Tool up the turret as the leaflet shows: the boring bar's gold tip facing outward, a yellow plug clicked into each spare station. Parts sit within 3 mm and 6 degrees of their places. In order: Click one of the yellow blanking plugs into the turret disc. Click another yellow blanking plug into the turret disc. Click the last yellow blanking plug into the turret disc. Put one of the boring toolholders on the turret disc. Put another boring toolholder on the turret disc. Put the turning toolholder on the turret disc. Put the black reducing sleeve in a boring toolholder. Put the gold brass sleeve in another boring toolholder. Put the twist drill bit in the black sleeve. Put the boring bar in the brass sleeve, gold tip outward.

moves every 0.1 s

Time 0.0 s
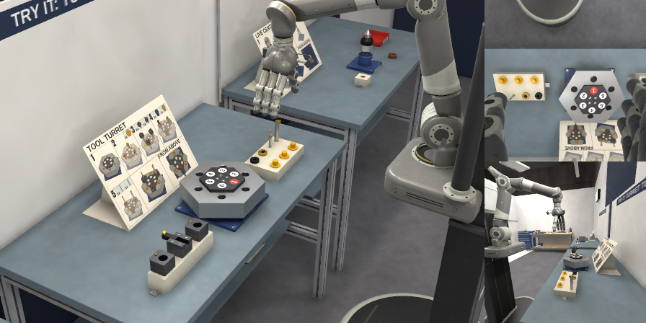C532 R532740723500600500445500416152t500408676i530590678m500590678r470590678e625652698

hold
B501500503
B504500513
B509500526
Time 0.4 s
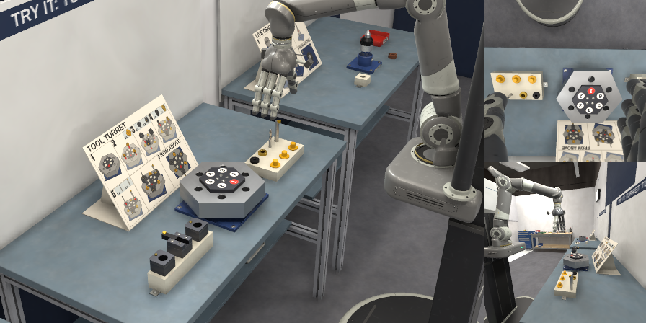C532 R530740720500600500447500415152t500408676i530590678m500590678r470590678e625652697

R499500499 B513500537
B516501548
R500500499 B519501558
B521501564
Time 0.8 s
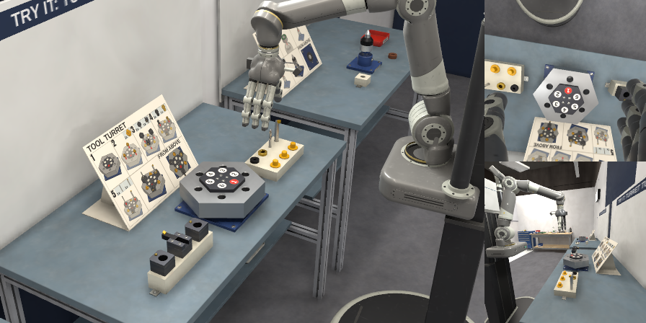C532 R519740702500600500461500408152t500408676i530590678m500590678r470590678e617652695

B523502569
R500500499 B525502573
B525502573
B524502572
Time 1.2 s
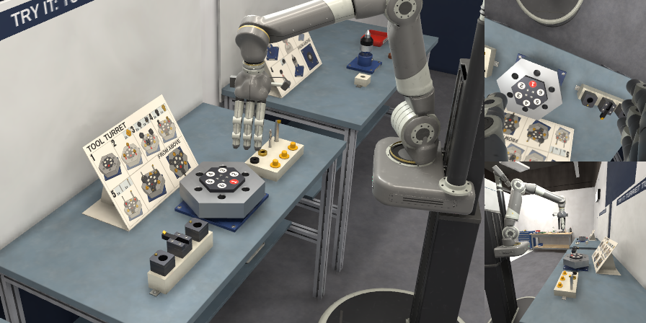C532 R508740674500600500483500401152t500408676i530590678m500590678r470590678e606652690

B523502569
B522501564
R500500501 B520501557
B516501549
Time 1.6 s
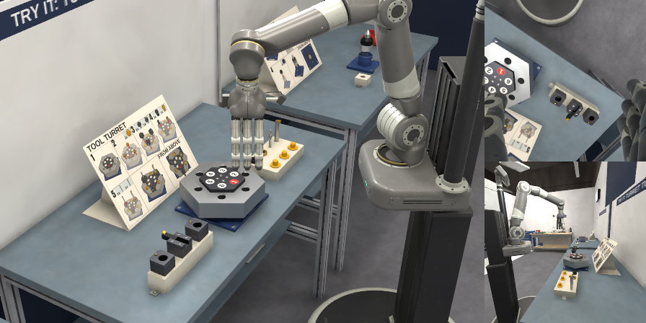C532 R505740652500600500501500400152t500408676i530590678m500590678r470590678e597652683

B512501538
B509501526
B505500514
R499500502
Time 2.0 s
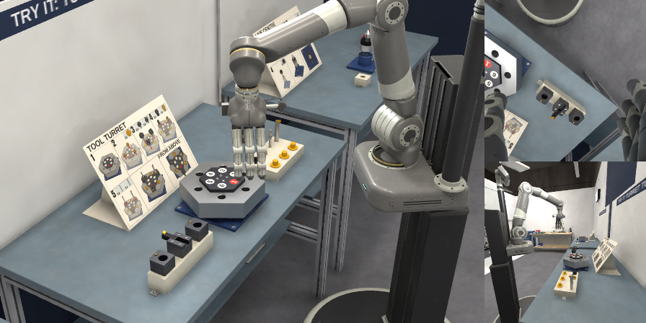C532 R504740640500600500509500400152t500408676i530590678m500590678r470590678e593652679

hold
hold
hold
hold
Ri500506497r500506497
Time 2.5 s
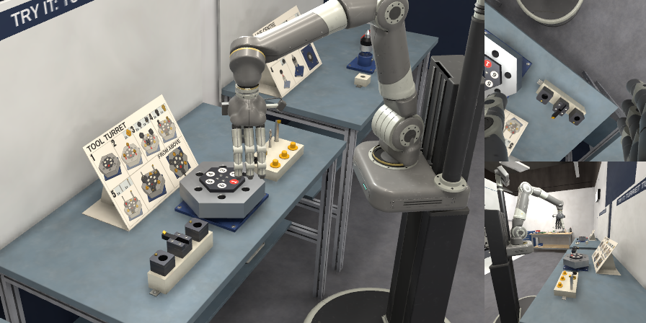C532 R504740641500600500509500400152t500408676i530590678m500590678r470590678e593652679

Ri500517492r500517492
Ri500522488r500522488
Ri500522487r500522487
Ri500518488r500518488
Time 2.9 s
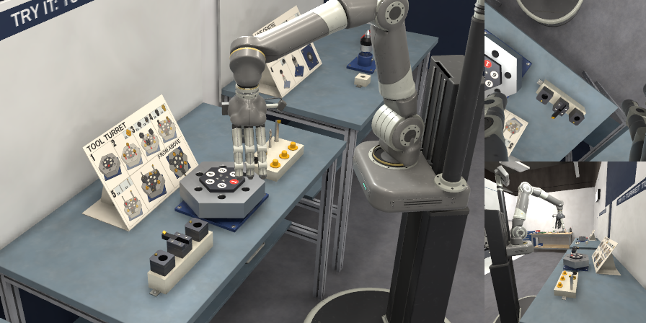C532 R504740641500600500509500400152t500407676i530611668m500590678r470611668e593652679

Ri500514489r500514489
hold
hold
R502502507t500504500m500496500
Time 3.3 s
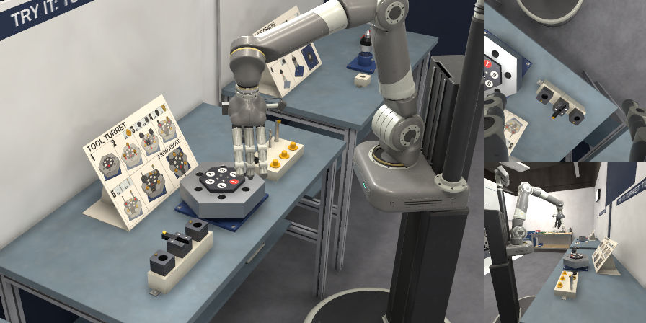C532 R504740641500600500509500400152t500407676i530624657m500590678r470624657e593652679

R503506515t500512500m500488500
R506510527499501500500
R508514536t500510499m500490499
R510516543t500508499m500490499
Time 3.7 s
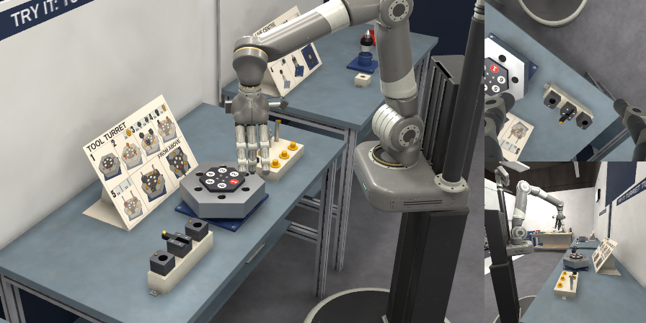C532 R507744652500600499508499400135t500419676i530625657m500578678r470625657e598651683

R511518545500501500500t500507500m500489500
R511518546499502500500t500507500m500488500
R510518546t500507500m500487500
R510518547500501500500t500507500m500488500
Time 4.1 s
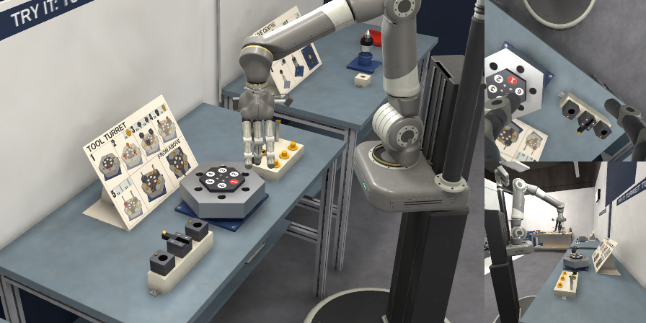C532 R511752669500600498507498400116t500426676i530625657m500566678r470625657e604650687

R511519546500501500500t500508500m500488500
R511519546500501500500t500508499m500488500
R510519546500501500500t500509500m500488500
R510519546500501500500t500509500m500488500
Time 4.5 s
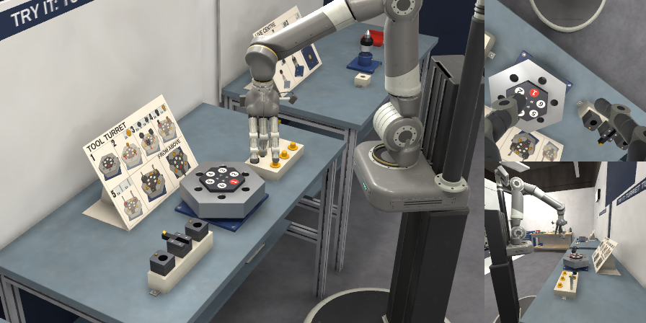C532 R517761693500600497506497400090t500436676i530625657m500549678r470625657e606649690

R511519546500501500500t500510500m500488500
R511520546500502500500t500510500m500488500
R510520545t500510500m500488500
R510520545500501500500t500510500m500488500
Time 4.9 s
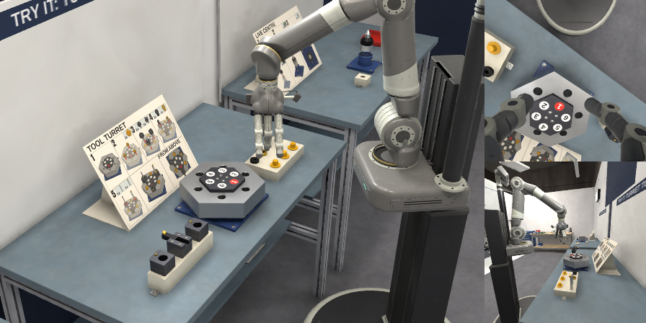C532 R521770713500600496504496400066t500446676i530625657m500535678r470625657e602650692

R511521545499501500500t500512500m500495500
R511521545t500512500m500495500
R510521545500501500500t500512500
R510522544500502500500t500512500
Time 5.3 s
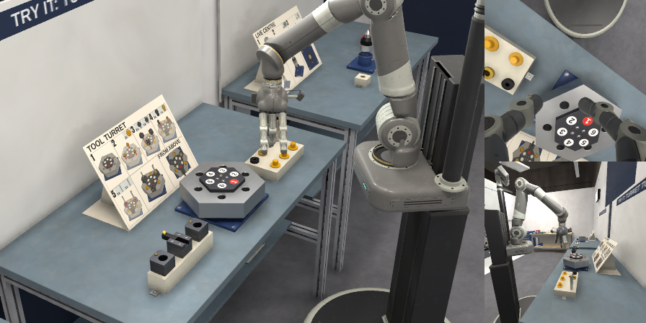C532 R526780733500600494502494400046t500459676i530625657m500528678r470625657e594652696

R510523544t500512500
R510524544500501500500t500504499i500498502m500492498r500498502
R509525542t500503500i500500501m500499500r500500501
R508525536500501500500t500504499m500496499
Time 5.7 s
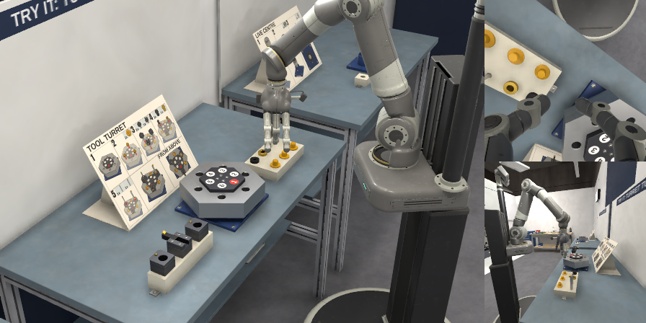C532 R531791753501600493501493400032t500467676i530624657m500523677r470624657e581656704

R507524529t500510498i500496504m500491497r500496504
R505519518t500501500i500499500m500501500r500499500
R502513509t500501500i500501499m500505501r500501499
R501507503t500498501
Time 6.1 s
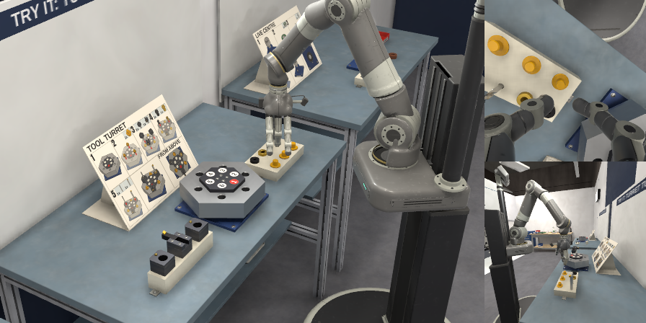C532 R533799762501600492500492400027t500472675i530622659m500522677r470622659e574661711

hold
Rm500502501
hold
R500500500
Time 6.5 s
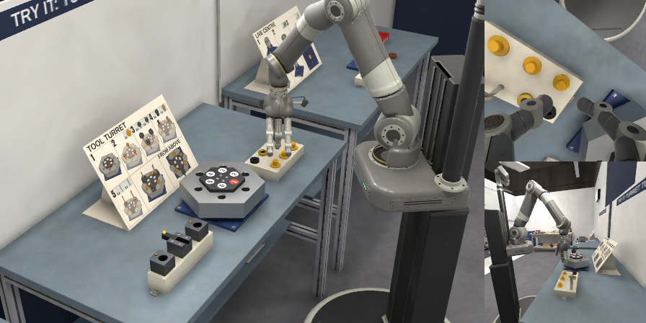C532 R533800762500600493500493400033t500471676i530625657m500527678r470625657e574661711

R500505500
R499511500
R498519500
R498525500e490510514
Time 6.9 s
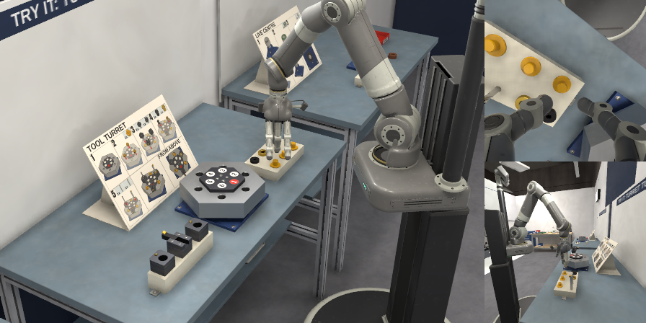C532 R533805762501600493500493400033t500471676i530625657m500527678r470625657e571663713

R499527500e492510518
R500525500500501501500e494509518
R500521500e496508517
R500517500t500504500m500495500e499507515
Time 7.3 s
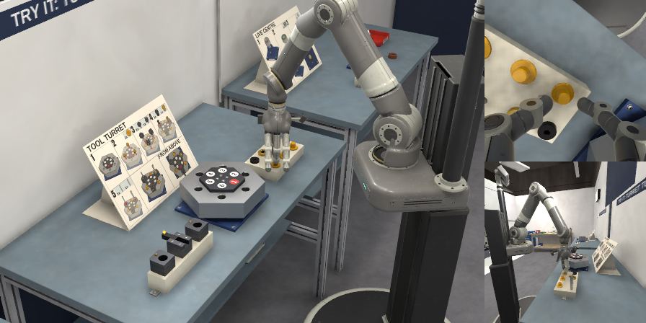C532 R532816762500600493499493400033t500471676i530625657m500527678r470625657e568667721

R500511500t500505500e500505510
R501507500t500505500m500495500
Rt500505500m500494500
Rt500505500m500495500
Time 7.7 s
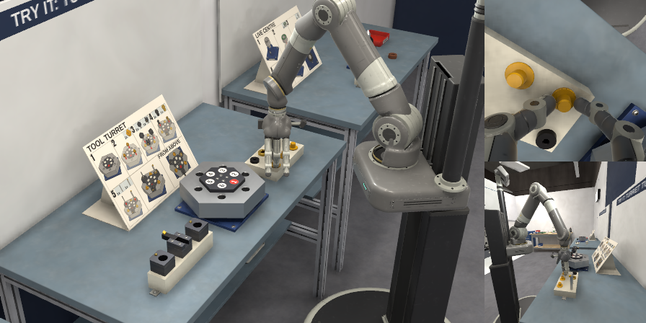C532 R532820762500600493499493400022t500476676i530625657m500521678r470625657e568669724

Rt500505500m500494500
Rt500505500m500494500
Rt500503499m500494498
Rt500508497i500496504m500486494r500496504
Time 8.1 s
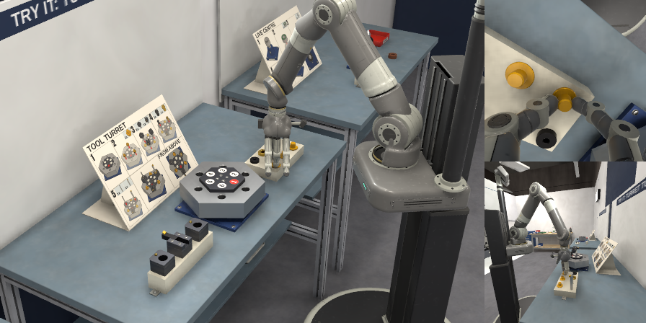C532 R532820762500600493499493400016t500479676i530625657m500518679r470625657e568669724

Rt500513495i500493506m500479490r500493506
Rt500514494i500493506m500478490r500493506
Rt500515494i500492506m500478490r500492506
R500496500i500492506r500492506
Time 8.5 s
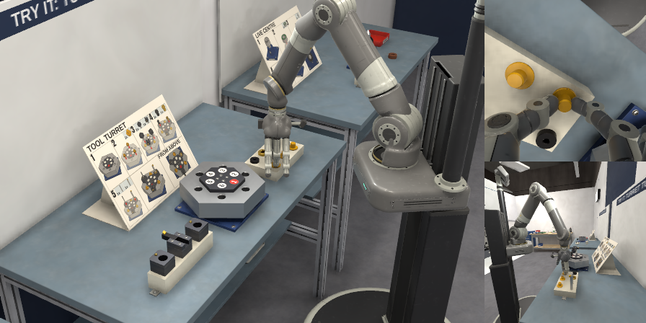C532 R532820762500600493499493400014t500480676i530616664m500517678r470616664e568669724

R500490500i500492506r500492506
R500482500i500492505r500492505
R499475499i500492505r500492505
R496467495500499500500
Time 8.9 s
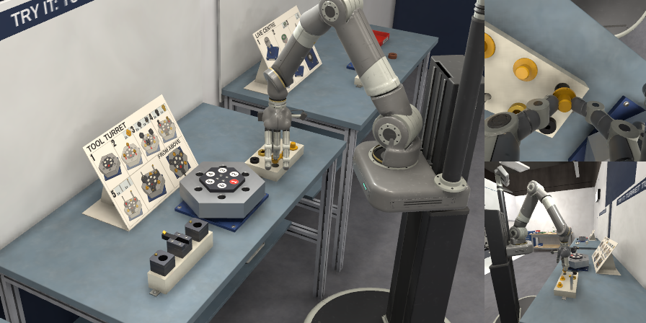C532 R532810762500600493499493400014t500480676i530606671m500517678r470606671e572665720

R492463490500497500500i500493504r500493504
R485466480500494499500
R477473471500491499500
R472484465500490499500i500496502r500496502
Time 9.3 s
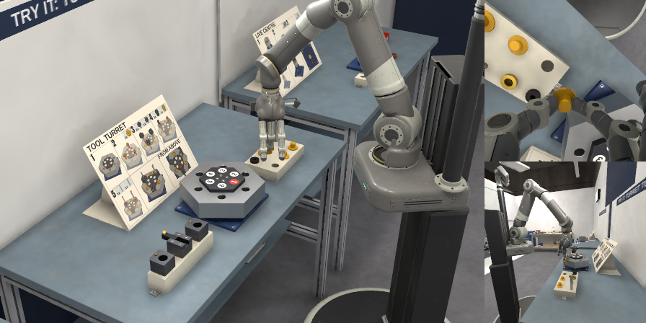C532 R524797752501600494510494401014t500480676i530601674m500517678r470601674e578659711

R470493462499489500500
R470499461499488500500
R471502462500489500500
R473505465500491500500i500498501r500498501
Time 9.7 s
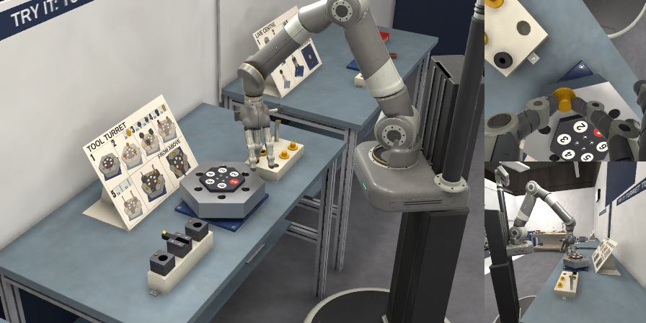C532 R511796734502600494527493404014t500480676i530598675m500517678r470598675e575660706

R478507472499492500500
R486508483499495500500
R493508491500497501500
R498505496
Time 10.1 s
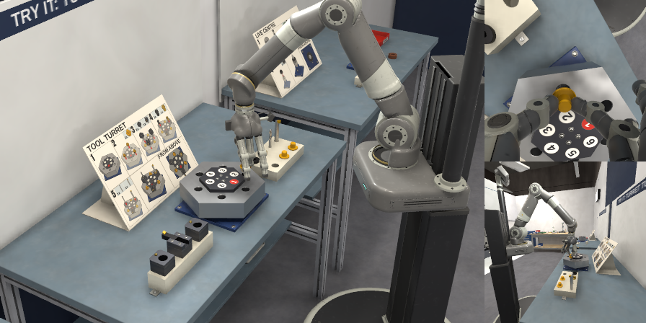C532 R505800727503600494534493406014t500480676i530597676m500517678r470597676e569662704

R500502499
hold
hold
R500502500
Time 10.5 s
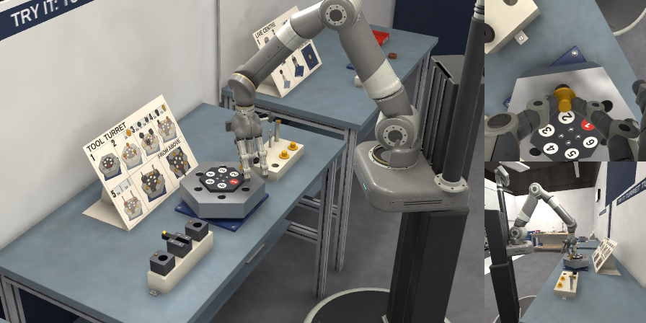C532 R505800727502600493534493406014t500480676i530597676m500517678r470597676e569662705

R500505501500500499500
R500507501
R500508500
R501509500
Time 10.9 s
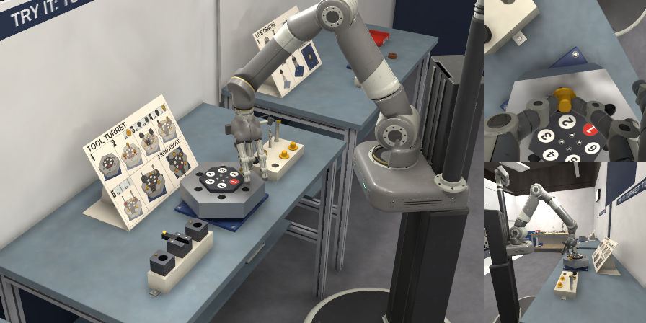C532 R505804728503600493534493406014t500480676i530597676m500517678r470597676e567664705

R500510500e493504499
R500510500
R500509500
R500507500
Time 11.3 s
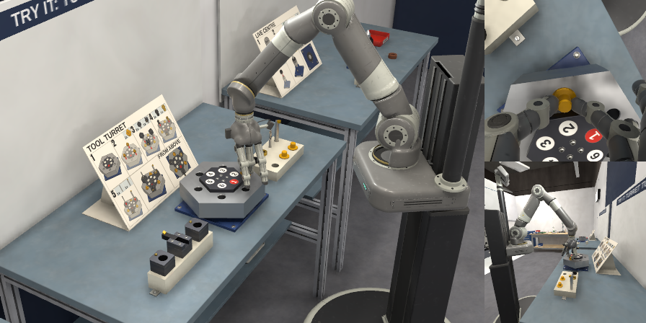C532 R505807728503600493534493406014t500480675i530597676m500517678r470597676e565665705

R500507500
R500507500
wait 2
R501504500t500507498m500488496
R501501500t500499500m500499500
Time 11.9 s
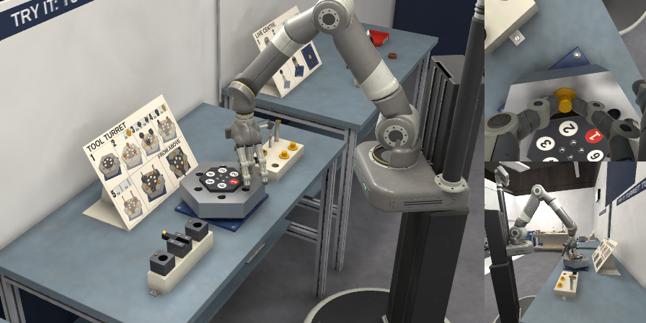C532 R505807728503600493534493406014t500480675i530597676m500517677r470597676e565665706

R501500500t500498500m500501500
Rt500497500m500503500
Rt500496500m500504500
Rt500494500i500508496m500507500r500508496
Rt500493500i500516491r500516491
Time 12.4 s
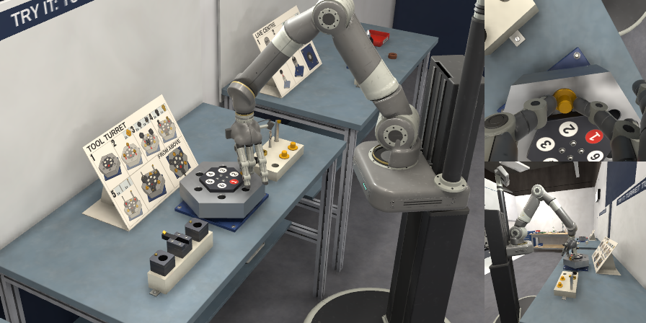C532 R506807728503600493534493406023t500476675i530598675m500522678r470598675e565665705

R500497499t500495500i500521487r500521487
R500490500i500517487r500517487
R503484504500501500500t500499500i500512490r500512490
R510479515500504500500i500508493r500508493
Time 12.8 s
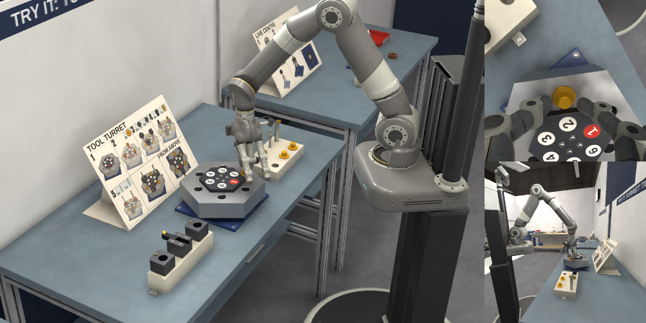C532 R506803728503600493533493406032t500471676i530619662m500526678r470619662e567663705

R518481526500507500500
R526488536500509500500
R530494541500510500500
R530497543500511500500i500501499r500501499
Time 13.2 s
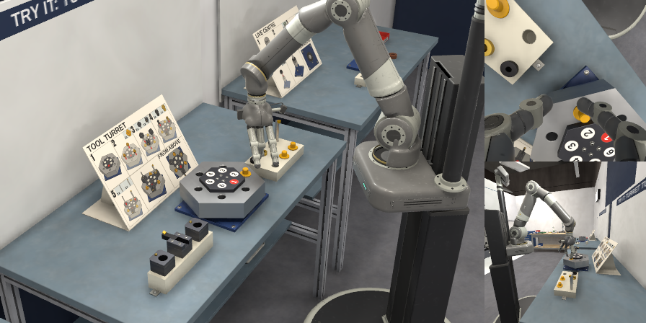C532 R515797741502600493523493403032t500471676i530624658m500526678r470624658e575660708

R531500543500511500500
R531502543500510500500
R530504543500510500500
R530508543500511500500
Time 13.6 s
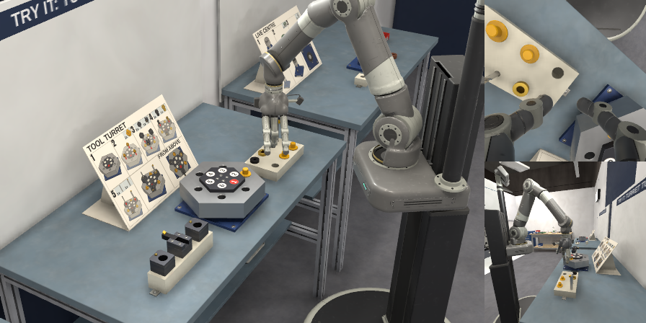C532 R529797760500600492506492400032t500471676i530624657m500526678r470624657e579660715

R528514539501510500500
R522522530501508500500
R515524521501506499500e488512517
R508520511
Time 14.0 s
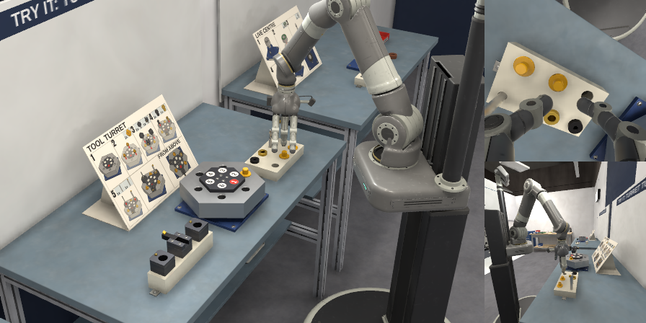C532 R541806776500600493491493401032t500471676i530624657m500526678r470624657e576665724

R502513503
R501505500
R500501500
hold
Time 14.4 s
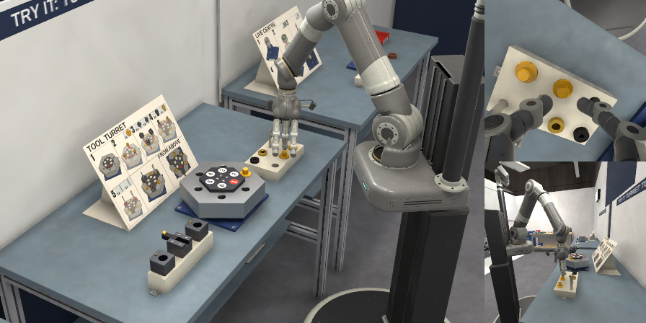C532 R541810777500600493491493401032t500471676i530624657m500526678r470624657e575666726

hold
R500503500
R500508500
R500514500e501506512
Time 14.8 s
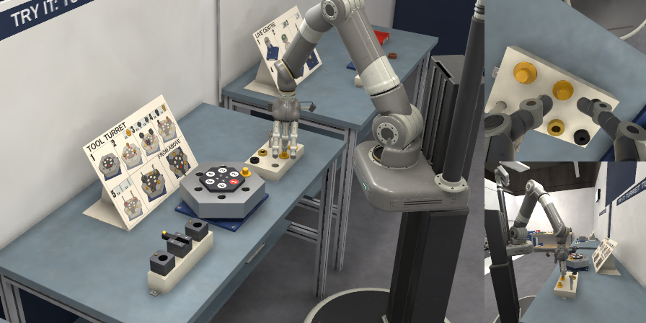C532 R541812777500600493491493401032t500471676i530625657m500526678r470624657e574667727

R499517500e502507516
R500515500
R500512500t500503500m500496500
R500509499t500504500m500495500
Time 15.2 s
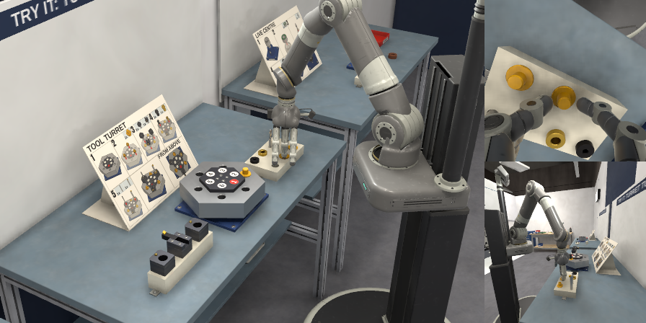C532 R541819777500600493491493401030t500472675i530625657m500525678r470624657e573670732

R500505500
R500503500t500504500m500495500
Rt500504500m500495500
Rt500504500
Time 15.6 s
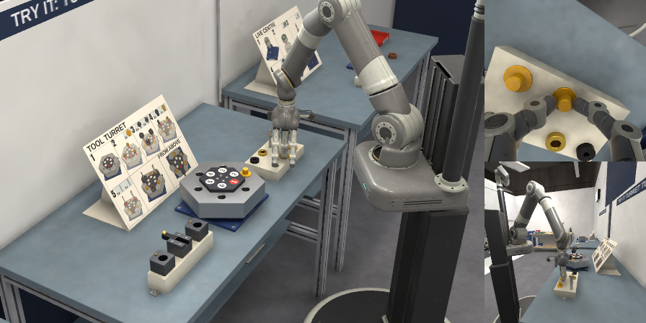C532 R541820777500600493491493401019t500476675i530625657m500519678r470624657e573671733

Rt500504500m500495500
Rt500504500m500501500
Rt500502499i500499501m500495498r500499501
Rt500507497i500495505m500487494r500495505
Rt500511496i500493506m500478491r500493506
R500499500t500513495i500493506m500478491r500493506
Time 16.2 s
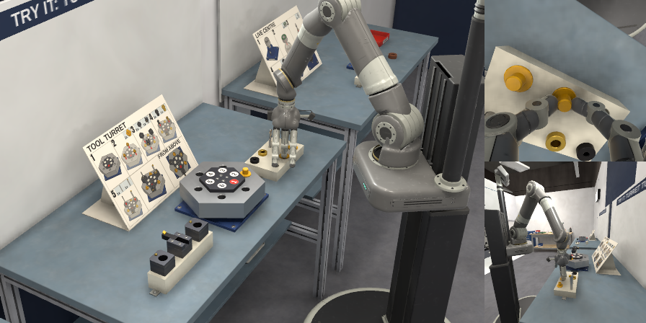C532 R541820777500600493491493401015t500478675i530621660m500517677r470621660e573671733

R500494500i500492506r500492506
R500488500i500492506r500492506
R500479499t500513495i500492506r500492506
R497471498i500492505r500492505
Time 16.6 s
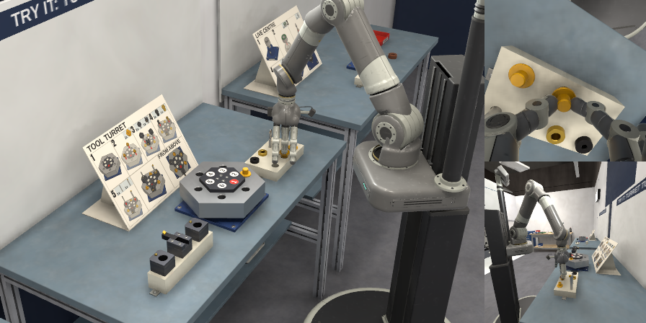C532 R541814777500600494491494401014t500478675i530612667m500516677r470612667e575668730

R488466492499502500500i500492505r500492505
R478465485499504500500
R468471478500506500500i500493504r500493504
R461479473500507500500
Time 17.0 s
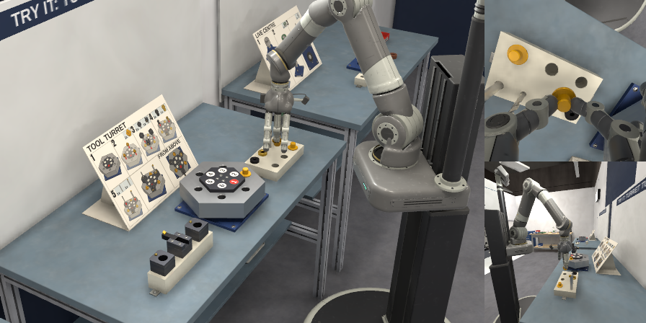C532 R532800771499600493485493401014t500479675i530604672m500516677r470604672e578662721

R457485471500507499500
R456489471500507499500i500497501r500497501
R456493470499508500500
R456495470499508500500i500497501r500497501
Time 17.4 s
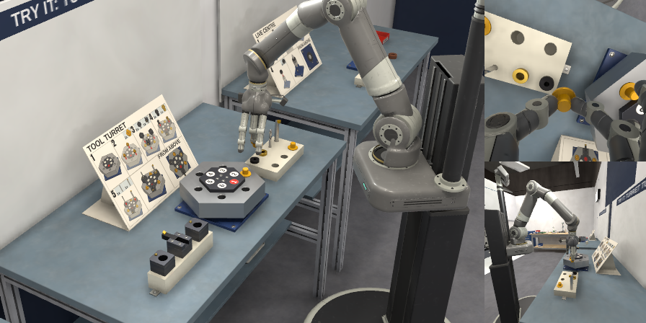C532 R512795758499600493474493404014t500479675i530598675m500516677r470598675e572663714

R455496471500507500500i500496502r500496501
R455498470500507501500e479509485
R456499469500507501500
R456500469500507500500
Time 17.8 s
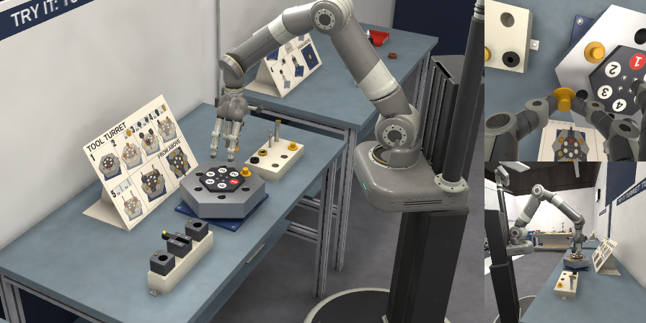C532 R492793744498600494463494407014t500479675i530595676m500516677r470594676e563667708

R455501471500507500500
R456504471500507501500
R462508473500507501500
R468512478500506501500
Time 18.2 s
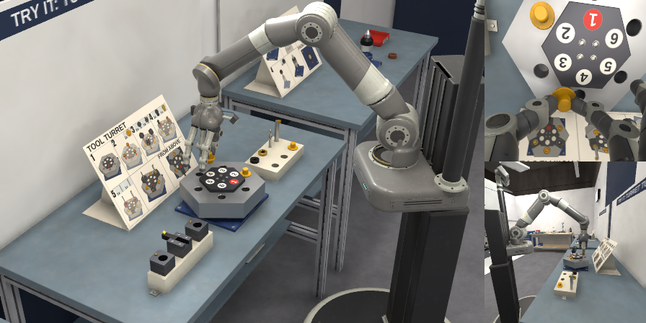C532 R475795733498600494454494412014t500479675i530595677m500516677r470594676e552674703

R479513486
R490512494500501501500
R497507498
hold
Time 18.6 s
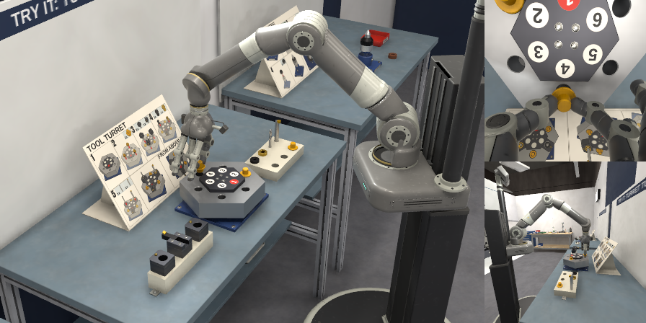C532 R467800728497600494450494414014t500479675i530595677m500516677r470594676e547679702

hold
hold
R501502500499500500500
R500505500
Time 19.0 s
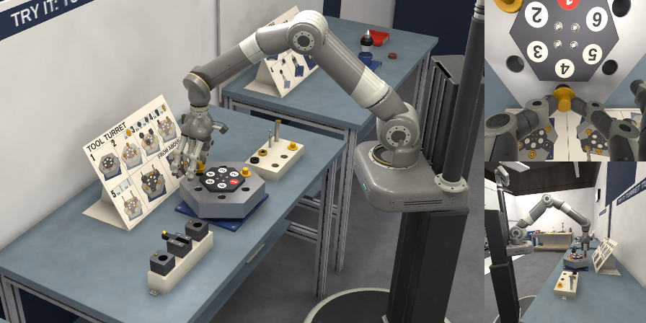C532 R467801728497600494450493414014t500479675i530595677m500516677r470594676e547679702

R500508500
R500509499
R500509500
R500509500
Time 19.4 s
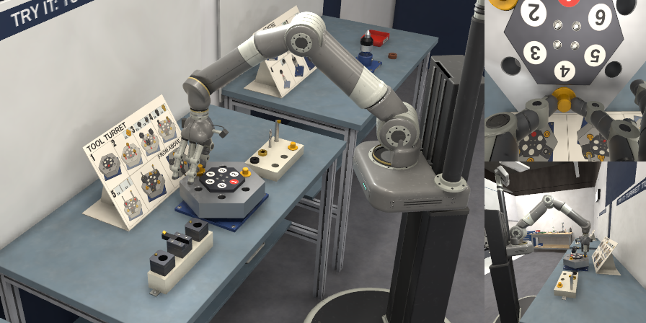C532 R467804728497600494450493414014t500479675i530595677m500516677r470594676e546680703

R500509500
R500509500
R500507500
R500508500
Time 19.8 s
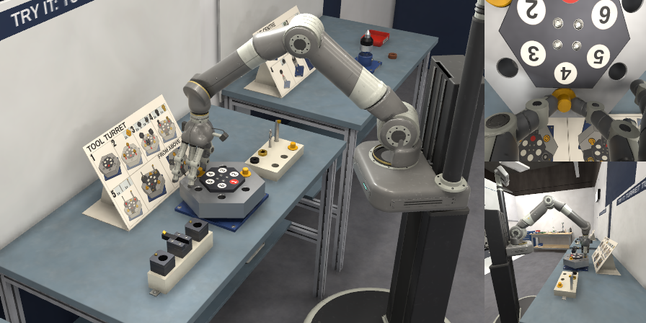C532 R467807728497600494450493414014t500479675i530595677m500516677r470594676e545682703

Rt500513495m500481493
Rm500480492
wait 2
R500504500t500506498m500489496
R500501500t500501500m500499500
